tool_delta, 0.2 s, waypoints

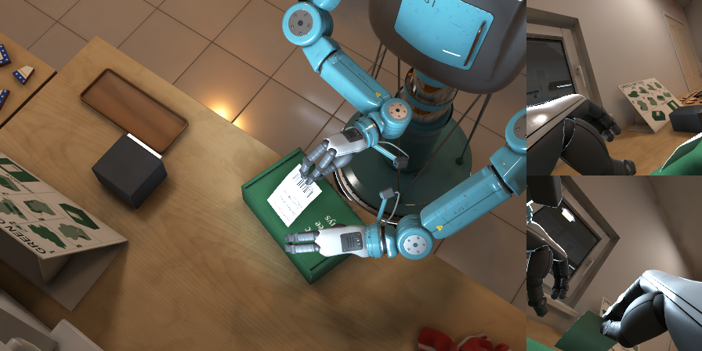R 67 1214 551, -68 51 -53, -52 -84 -15, 0, tips 15 39 124, 20 49 125, 5 52 124. L 46 1233 431, -67 70 27, 74 56 39, 40, tips 16 -19 124, 21 -74 125, 4 -74 125. Base. Camera 1382, -2 91 42, 100 2 0

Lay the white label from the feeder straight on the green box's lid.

R494461502500498500500t501510497i500497498m500498499 L501500500500498500501t500499500i500500500m501500500 B500500500
